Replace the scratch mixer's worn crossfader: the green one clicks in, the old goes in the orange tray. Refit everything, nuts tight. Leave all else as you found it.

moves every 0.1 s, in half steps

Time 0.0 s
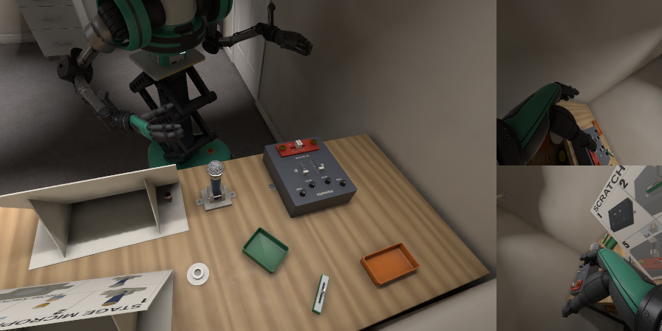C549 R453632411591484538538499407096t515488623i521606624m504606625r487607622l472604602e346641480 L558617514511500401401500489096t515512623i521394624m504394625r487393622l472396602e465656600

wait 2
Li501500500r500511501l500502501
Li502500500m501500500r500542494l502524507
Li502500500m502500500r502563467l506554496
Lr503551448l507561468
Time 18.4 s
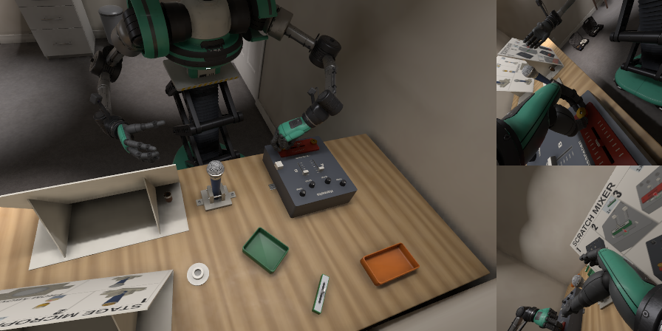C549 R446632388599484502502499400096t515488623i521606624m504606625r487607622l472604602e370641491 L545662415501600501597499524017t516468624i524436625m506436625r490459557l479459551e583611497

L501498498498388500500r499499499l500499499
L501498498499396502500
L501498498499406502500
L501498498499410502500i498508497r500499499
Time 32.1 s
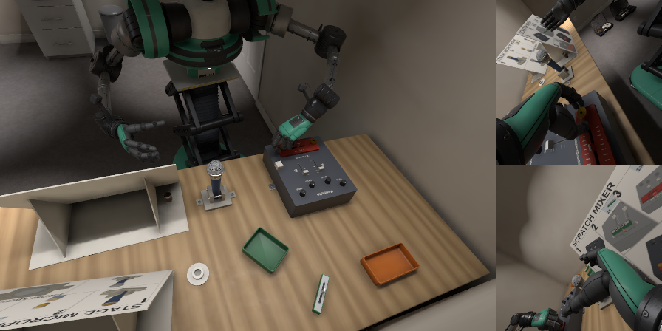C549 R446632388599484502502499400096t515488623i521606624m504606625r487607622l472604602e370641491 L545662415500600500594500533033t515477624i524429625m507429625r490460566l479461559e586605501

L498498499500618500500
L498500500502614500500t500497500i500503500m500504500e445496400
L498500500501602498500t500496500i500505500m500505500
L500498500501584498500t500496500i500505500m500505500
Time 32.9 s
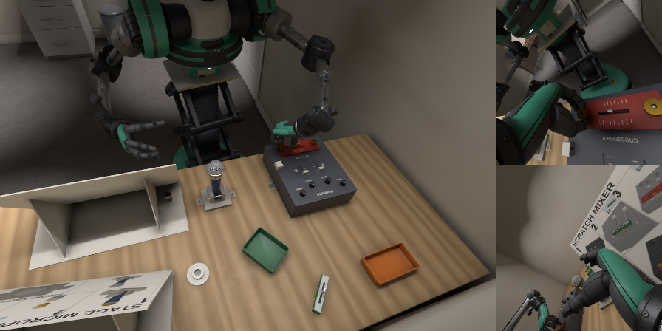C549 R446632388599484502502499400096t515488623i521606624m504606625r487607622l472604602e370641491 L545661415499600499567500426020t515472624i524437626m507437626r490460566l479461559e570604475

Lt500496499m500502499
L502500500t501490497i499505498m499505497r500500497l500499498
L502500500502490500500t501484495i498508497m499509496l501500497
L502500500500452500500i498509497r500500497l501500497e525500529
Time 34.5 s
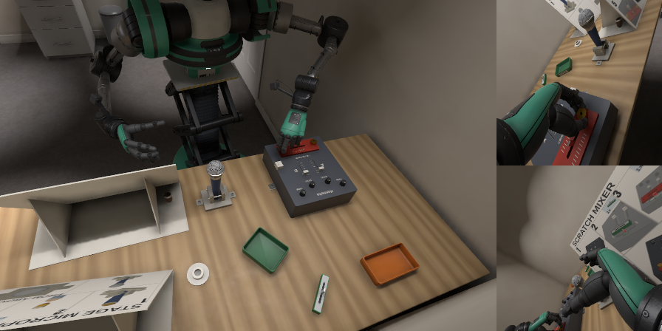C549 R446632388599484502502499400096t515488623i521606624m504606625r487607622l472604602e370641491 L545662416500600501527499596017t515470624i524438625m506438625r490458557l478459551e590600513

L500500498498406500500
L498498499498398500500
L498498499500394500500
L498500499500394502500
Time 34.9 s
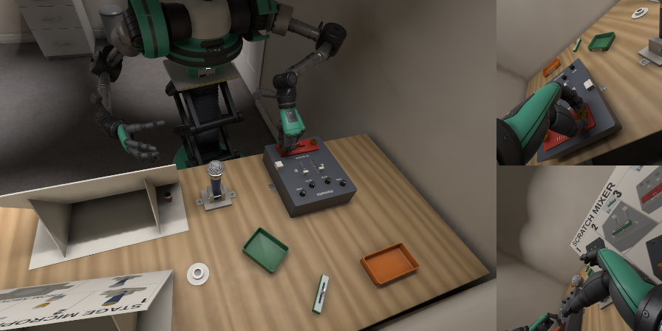C549 R446632388599484502502499400096t515488623i521606624m504606625r487607622l472604602e370641491 L545661415500600500456500590017t514470624i524439625m506438625r490457556l478458551e587604505

L498500499500402500500
L498500499502414500500t503487496i499506498m500506497e461518425
L498500499502434500500t501496499i500502499m500502499
L496500499502454500500t501500500i500499500m500499500
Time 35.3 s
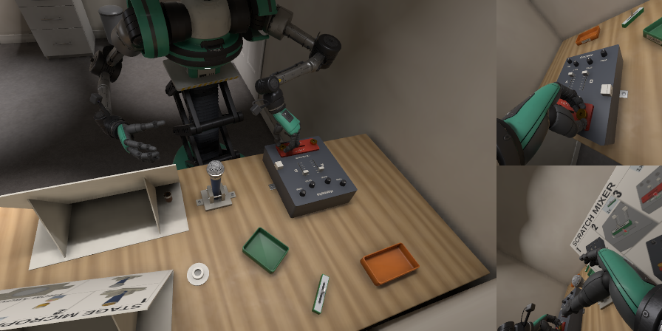C549 R446632388599484502502499400096t515488623i521606624m504606625r487607622l472604602e370641491 L545661415500600499412500547017t513471624i524439625m506438625r490457556l478458551e580609491

L496500501502474500500t501501500i500498500
L498500500502492500500t501502500i500498500m500499500
L498500500502512500500t501503500i500497500m500499500
L500500502502532500500t501505500i500494500m500494499r500501501l500501501
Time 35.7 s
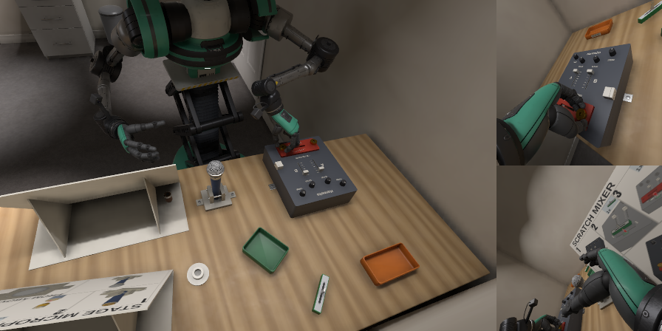C549 R446632388599484502502499400096t515488623i521606624m504606625r487607622l472604602e370641491 L544661415500600499408501540022t513473624i524436625m506435626r490457556l478458551e579610489

L500500502502566500500i500493500m500493499r500500503l500501504e535478551
L502500500500598500500t501503500r500501504l500501503
L502498501500614500500m500498500r500502507l501502504
L502498501500616500500l501502503e534472589
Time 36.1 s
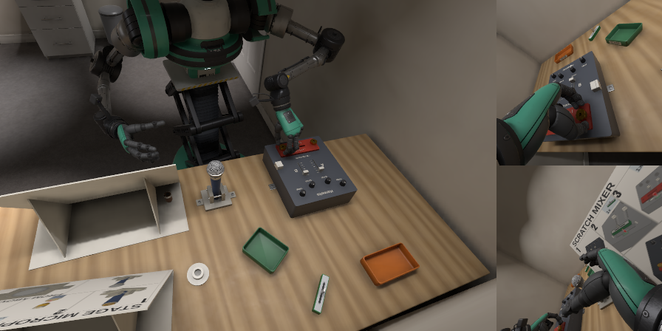C549 R446632388599484502502499400096t515488623i521606624m504606625r487607622l472604602e370641491 L544662415500600501450499587033t514477624i524429625m506428625r490458561l478460555e587605502

L502498501498608500500m500501500r500500503l501501503
L502496500498598500500r500500502e515468546
L502498500498590500500r500500502l500500502
L504496499498584500500
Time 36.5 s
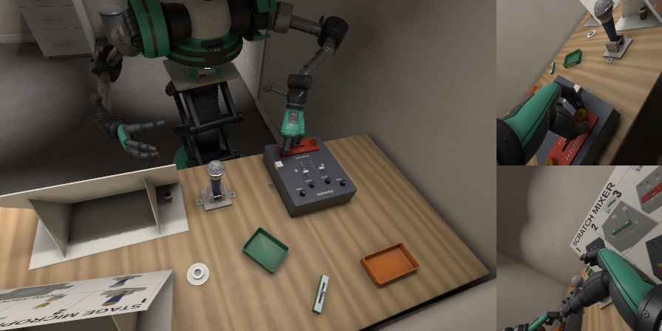C549 R446632388599484502502499400096t515488623i521606624m504606625r487607622l472604602e370641491 L545661415501600501521499598033t515477624i524429625m506429625r490459565l479461558e590599512

L504498499499582502500
L502498500500582502500
L501500498500586500500
L501500498500590500500
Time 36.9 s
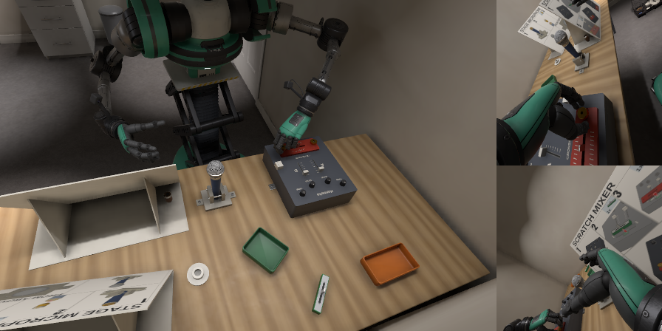C549 R446632388599484502502499400096t515488623i521606624m504606625r487607622l472604602e370641491 L545661415501600500574499567033t515477624i524429625m506429625r490459566l478461559e589601508

L500500500500600502500
L500500500500610502500
L500500500500616500500
L500500500500616498500t500498500i500502500m500501500e447494400
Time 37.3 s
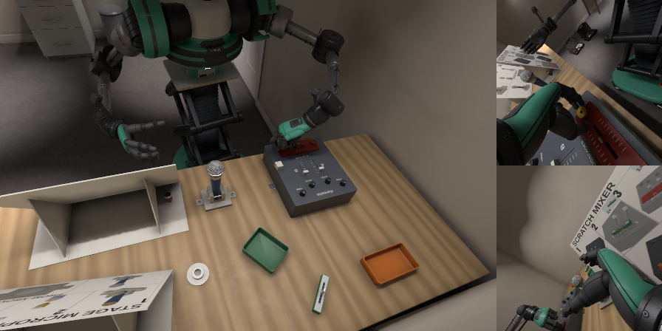C549 R446632388599484502502499400096t515488623i521606624m504606625r487607622l472604602e370641491 L546661415500600499600500496033t515477624i524429625m506429625r490459566l478461559e582605492

L500498500501606498500t500496500i500505500m500504500
L500498500501590498500
L500500502501568498500t500496500i500505500m500504500
L500500502501548498500t500496500i500505500m500504500
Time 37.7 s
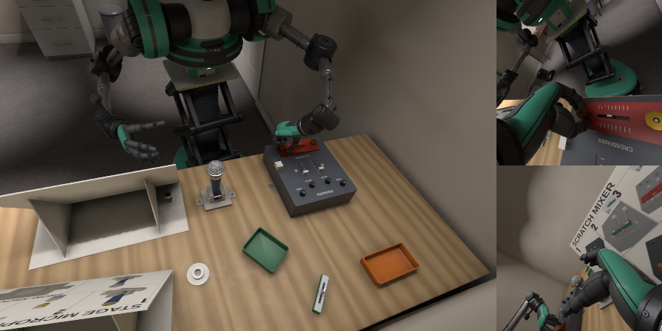C549 R446633388599484502502499400096t515488623i521606624m504606625r487607622l472604602e370641491 L546661415499600499576500435025t515473624i524434625m506433625r490459566l478461559e572604477

L500500502501526498500i499500500m500499500
L500500500501510498500t500497500m500499500
Lt500496500
hold
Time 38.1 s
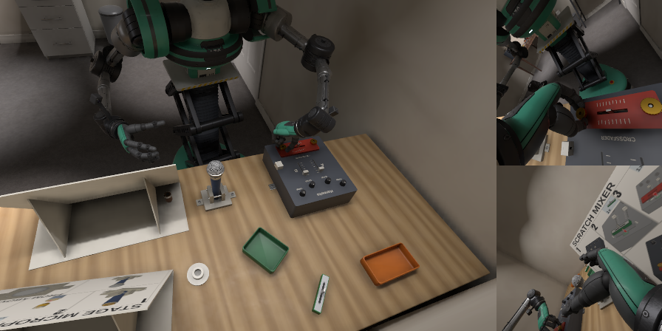C549 R446632388599484502502499400096t515488623i521606624m504606625r487607622l472604602e370641491 L546661415500600500567500426021t515470624i523434625m506433625r490459566l478461559e570603475

L500498500500494500500t501498500i500502500m500501500
L500498500500460500500t501493498i500505499m500504499r500500498l501499499e523500525
L500500500500420500500t501492498r500500497l501499497
L500500502500398500500t501491497i499505498m500505498
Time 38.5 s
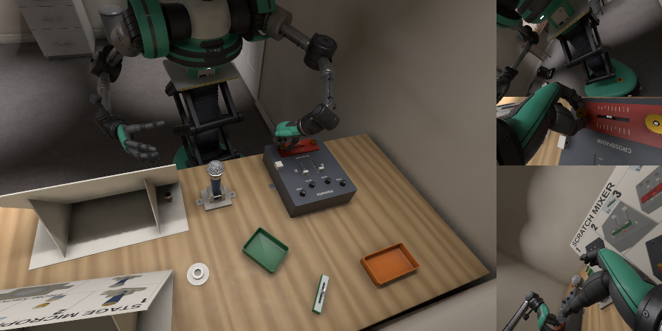C549 R446633388599484502502499400096t515488623i521606624m504606625r487607622l472604602e370641491 L546661415501600500586500448019t515468624i524435625m506434625r490459564l479461558e574604480

L500498500499394502500t501490497i499506498m500505498r500500497l501500497e558504587
L498498500499394502500t502488496i499507498m500506498r500500497
L498496499499392502500t502487496i499508498l500500498
L498496499499392502500t502489496i499507498r500500497l500500498e536488588
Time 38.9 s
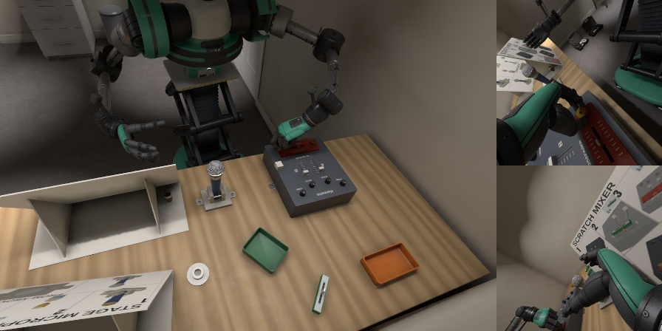C549 R446632388599484502502499400096t515488623i521606624m504606625r487607622l472604602e370641491 L545662416501600501597499524017t515468624i524436625m507435625r490459561l479461555e585605498

L498496499499394502500t502487496l500500498
L498496499499402502500t501486495i498507498r500499497l500499498
L497498497499412502500
L497498497499416502500t501484495i498508498m499505498l500499499
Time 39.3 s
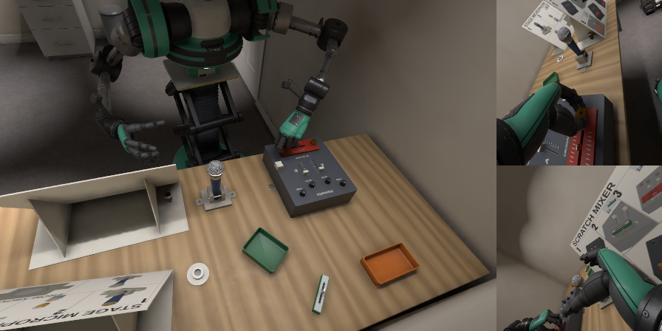C549 R446632388599484502502499400096t515488623i521606624m504606625r487607622l472604602e370641491 L545662416500600501557499582017t515468624i524436625m507436624r490459558l479460552e590601511

L499498496498416500500r499499499l500499499
L499498496500416500500
L499498496500408500500
L499498496500398500500t503483495r500499499l500499499
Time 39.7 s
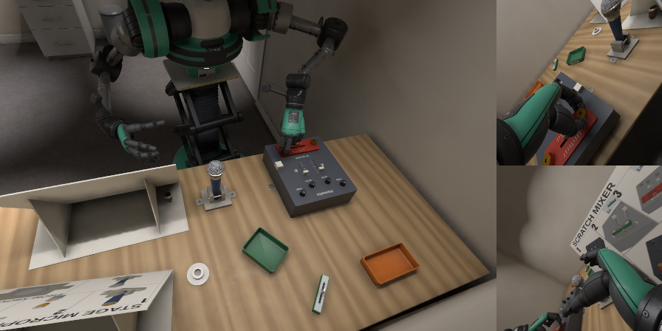C549 R446632388599484502502499400096t515488623i521606624m504606625r487607622l472604602e370641491 L544661416500600501497499600017t514468624i524437625m506436624r490458557l478459551e590601512

L501498496500392500500
L501498496500392500500e472520418
L501498496502400500500
L500500498501410498500t504486496i499505499m500504499
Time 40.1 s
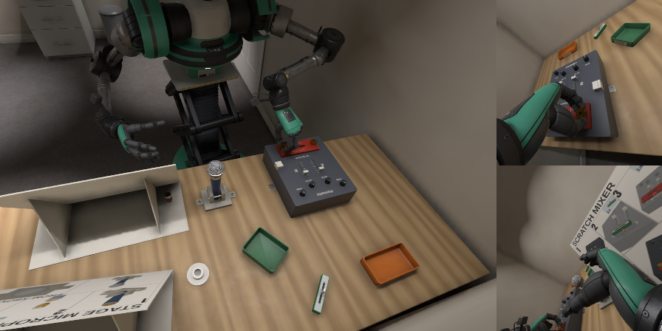C549 R446632388599484502502499400096t515488623i521606624m504606625r487607622l472604602e370641491 L544661415499600499429499571017t513469624i523437625m506436624r490457556l478458551e584606497

L500500498501428498500t502494499i500502500m500502500
L500500498502448500500t500501500i500499500m500499500
L500500500504470499500e483502473
Lt501502500i500498500m500498500
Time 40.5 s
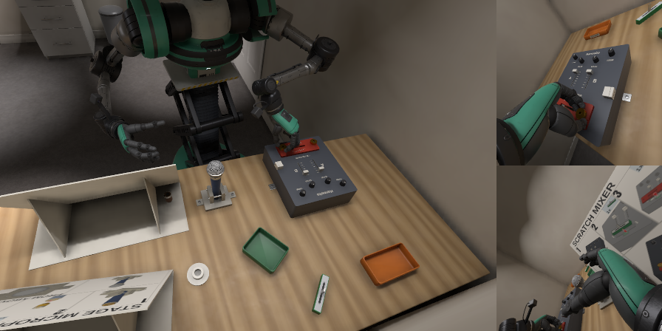C549 R446632388599484502502499400096t515488623i521606624m504606625r487607622l472604602e370641491 L544661415500600499407500538020t513470624i524436625m506434625r490457556l478458551e579609488

L500500500502508500500t501502500i500497500m500498500
L500500502502526500500t501505500i500495500m500496500r500500501l500500501
L502500501502558500500t501506500i500495500m500495500r500501502l500501501
L504500501500592498500m501497500r500502506l501502505e543476574
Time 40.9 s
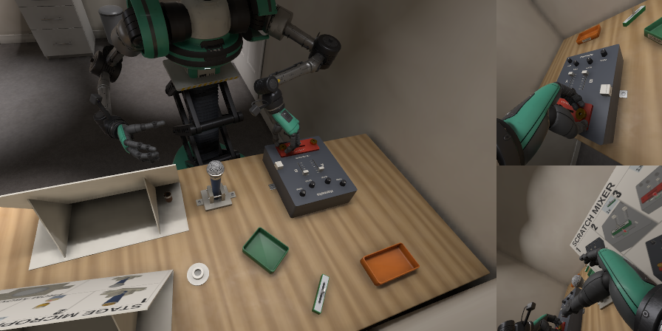C549 R446633388599484502502499400096t515488623i521606624m504606625r487607622l472604602e370641491 L544661415500600500417500556029t514475624i524431625m506430625r490458557l478458551e581608492

L502498501500612498500t501502500i500498500r500501504l501502506
L503498503500618500500t501501500l500501504
L502498501500610500500r500502503l500500503e524474574
L502498500498598500500r500502504e516466550
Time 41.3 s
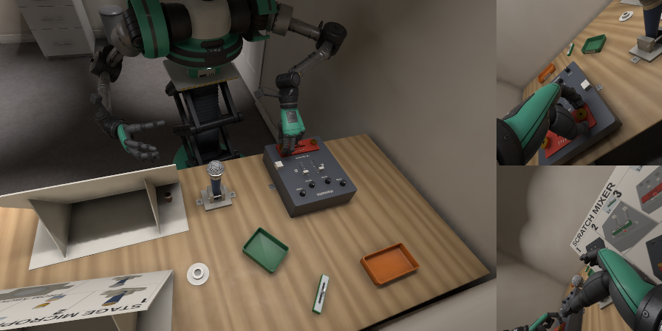C549 R446632388599484502502499400096t515488623i521606624m504606625r487607622l472604602e370641491 L545661416501600501485499599033t515477624i524429625m507429625r490459562l478460557e589602509

L502496500498590500500
L502498500498586500500r500500502l501500501
L504498499499582502500r500499501
L502500500500582502500r500499501
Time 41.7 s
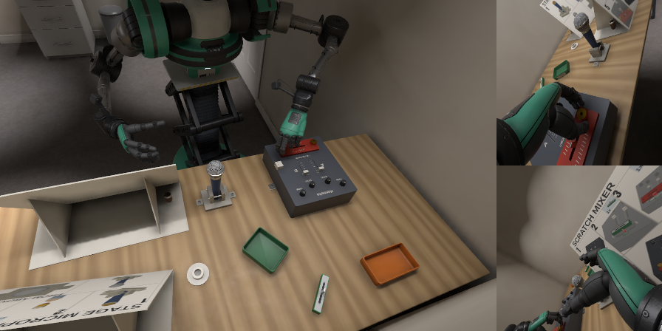C549 R446632388599484502502499400096t515488623i521606624m504606625r487607622l472604602e370641491 L545661415501600500546499589033t515477624i524429625m507429625r490461565l479460558e590599512

L502498500500586500500l500501501
L500498500500590500500
L500500500500598502500
L500500500500608500500
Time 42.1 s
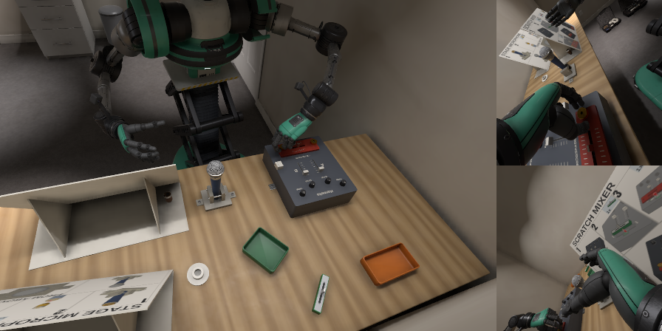C549 R446632388599484502502499400096t515488623i521606624m504606625r487607622l472604602e370641491 L545661415501600500591499541033t515477624i524429625m507429625r490460566l478461559e587603503

L500500500500616500500
L500500498502618500500t500499500e445502398
L500500500502608500500t500495500i500504500m500504500
L500498500501592498500
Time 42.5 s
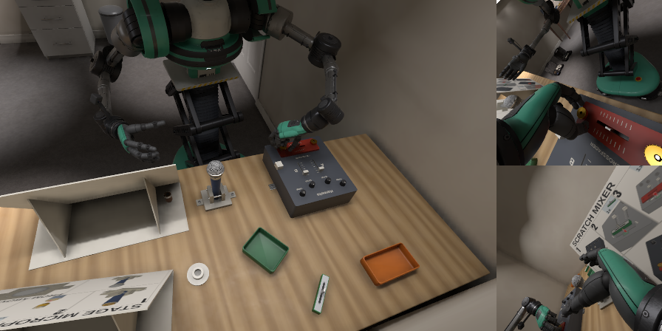C549 R446633388599484502502499400096t515488623i521606624m504606625r487607622l472604602e370641491 L545661415499600499592501460031t515476624i524430625m507430625r490460566l478461559e577605483

L500500502501572498500t500496500i500504500m500504500e458488446
L500500502501554498500t500496500i500504500m500504500
L500500500501532498500i500504500m500504500
L500500500t500496500i500505500m500504500
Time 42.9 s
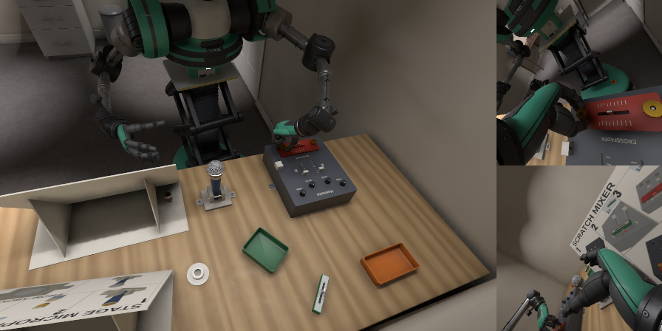C549 R446632388599484502502499400096t515488623i521606624m504606625r487607622l472604602e370641491 L545661415499600500568501427021t515471624i524435625m507435625r490460566l478461559e570603475

L502500500500502498500t500501500i500501500m499500500
Lt500494498i499503499m500503499r500500499l500500499
L500500500500498500500t501487496i499505498m500506497r500500497l501500497
L500500500500468500500i499506498
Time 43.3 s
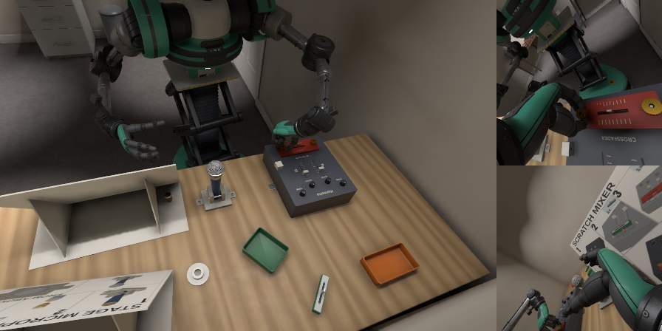C549 R446632388599484502502499400096t515488623i521606624m504606625r487607622l472604602e370641491 L546661415500600500568500426019t515469624i523437625m506435625r490460565l478461558e570603475

L500498500500426500500t501490497m500506498r500500497l501499497e542504547
L500498500500400500500t501489497i499506498r500500497l501499498
L500496500500394502500t501487497i499507498m499507498l501500498
L500496498499394502500t501486496i499508498m499508497r500500497l500500498e553502590
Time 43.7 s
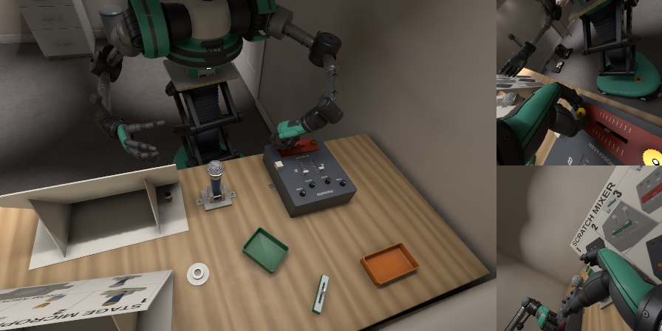C549 R446632388599484502502499400096t515488623i521606624m504606625r487607622l472604602e370641491 L545661416501600501598500481018t515469624i524437625m507435625r490460561l479460555e580605488

L500496498499392502500t501485496l500500498
L500496498499392502500r500499497l500500498
L500496498498394500500l500499498e529480579
L500496498498400500500
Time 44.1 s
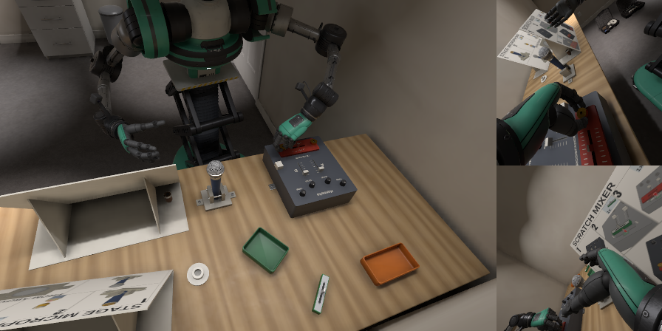C549 R446632388599484502502499400096t515488623i521606624m504606625r487607622l472604602e370641491 L545661416501600501583499556017t516469624i524437625m506436625r490460558l479460552e588602506

L499496496499410502500t500485495r500499498l500499499
L499496496499416502500
L500498498499416502500
L500498498500416502500m500506498r499498499l500499499
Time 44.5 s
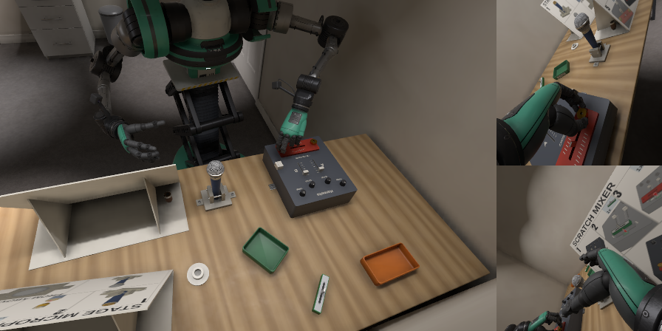C549 R446632388599484502502499400096t515488623i521606624m504606625r487607622l472604602e370641491 L545661416500600500532500595017t516469624i524437625m506437624r490459556l478459551e590599513

L500498498500410500500
L498500499500400500500
L497500497500394500500
L499500496500392500500
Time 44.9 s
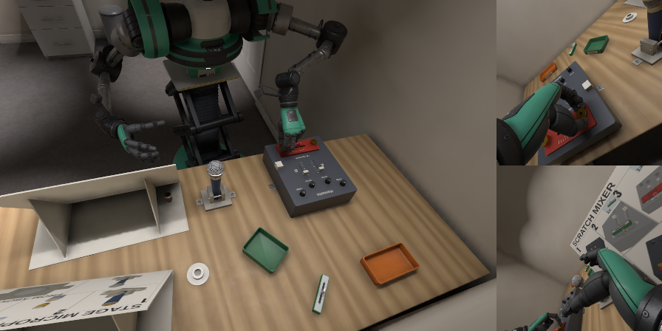C549 R446632388599484502502499400096t515488623i521606624m504606625r487607622l472604602e370641491 L544661416499600500463500593017t515469624i524438625m506437625r490457556l478458551e588603506

L500500498502398500500e465520416
L500500498502408500500
L498500500504426499500
L499502502504444499500
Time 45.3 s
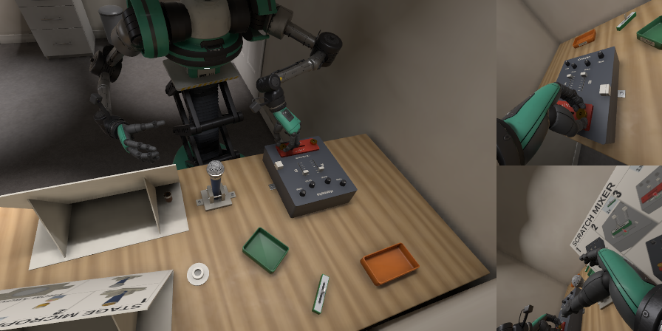C549 R446632388599484502502499400096t515488623i521606624m504606625r487607622l472604602e370641491 L544660415499600499414500551017t515469624i524438625m506436625r490457556l478458551e581608492

L499496502504464499500
L499490502
L498486500502500500500t501487496i499505498m500506498
L498486500502508500500t501490497i499504499m500505498
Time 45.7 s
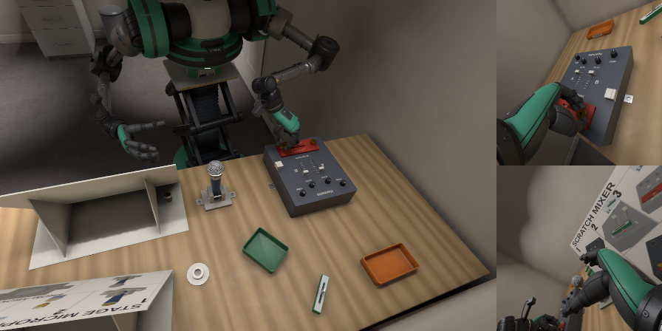C549 R446632388599484502502499400096t515488623i521606624m504606625r487607622l472604602e370641491 L544659415500600499407500537017t515469624i524438625m506436625r490457556l478458551e579608488

L491490498502528500500e511482510
L485494495500552498500e520480524
L480494493500574498500t501489497e526490541
L475496492500590500500t501487497i498506498m500506498
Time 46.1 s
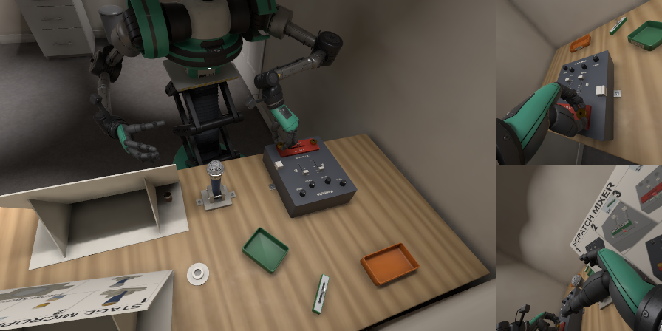C549 R446633388599484502502499400096t515488623i521606624m504606625r487607622l472604602e370641491 L541657414500600500426500567018t515469624i524437625m506436625r490457556l478458551e582606492

L475494492500586500500t501485495i498507497m500507497
L482496494498566500500m500508497
L489498497498538500500
L496500499500516500500
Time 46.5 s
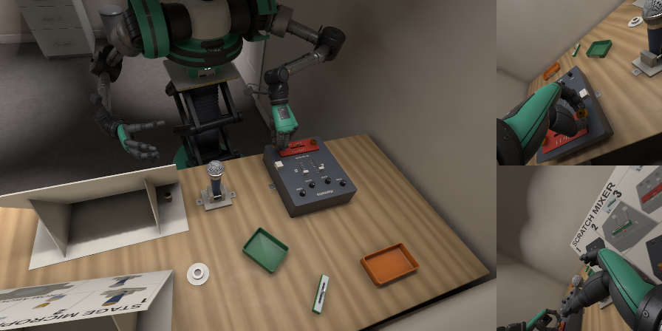C549 R446632388599484502502499400096t515488623i521606624m504606625r487607622l472604602e370641491 L537657413500600500465500594017t515469624i523437625m506436625r490457556l478458551e586605500

hold
hold
L498514500
L494526501
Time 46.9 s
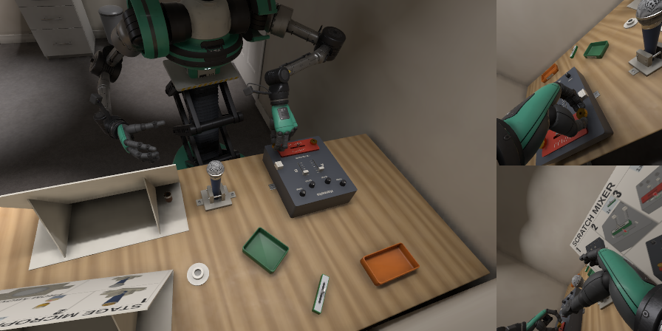C549 R446632388599484502502499400096t515488623i521606624m504606625r487607622l472604602e370641491 L537658413500600500467500594017t515469624i523437625m506436625r490457556l478458551e586605500

L494528501
L498520500t501489497i499505499m500506498
L500516500t500496499i500502499m500502499
L500514500t500501500i500499500m500499500
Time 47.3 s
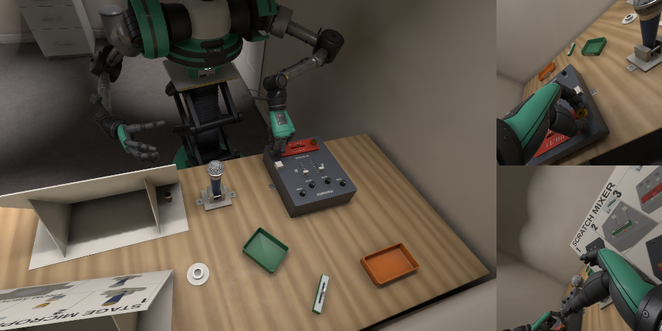C549 R446632388599484502502499400096t515488623i521606624m504606625r487607622l472604602e370641491 L536663413500600500467500594018t515469624i524437625m506436625r490457556l478458551e585607500

L500510500t500501500i500499500m500499500
Lt500502500i500498500m500498500
Lt500502500i500498500m500498500
Lt500506500i500494500m500495500r500501501l500501501
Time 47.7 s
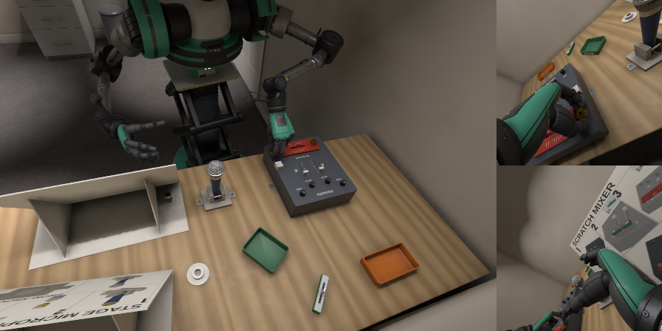C549 R446632388599484502502499400096t515488623i521606624m504606625r487607622l472604602e370641491 L536664413500600500467500594023t515472624i524435625m506433625r490457556l478458551e585608500

Lr500501502
Lr500502506l501502505
L500496500t500502500r500501504l501501503
L500482500m500499500l501501506
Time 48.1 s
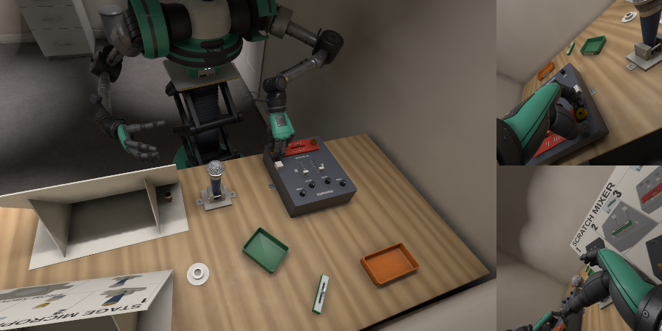C549 R446632388599484502502499400096t515488623i521606624m504606625r487607622l472604602e370641491 L536664413500600500467500594032t515477624i524430625m506429625r490459560l478460555e585608500

L500468502500502500500r500502503e504480501
L505464503500510500500r500502503l500501504
L511466503500522500500i500499500r500501503l500500502
L523478509500542500500r500500502
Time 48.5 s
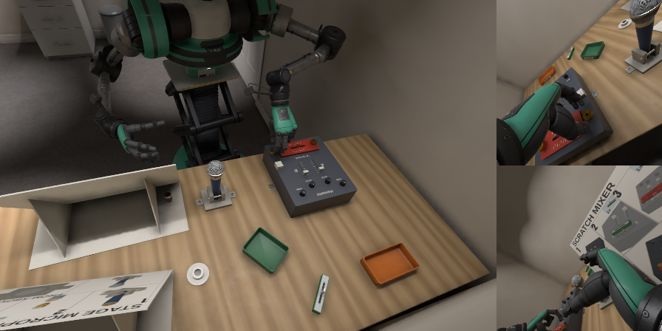C549 R446632388599484502502499400096t515488623i521606624m504606625r487607622l472604602e370641491 L537657413500600500475500597033t515477624i524429625m506428625r490461564l478461559e587604502

L532490513500560500500e520476559
L539498515500572500500r500499501e518460557
L541500515500574500500r500499501e513454544
L542498512500574500500e507470531
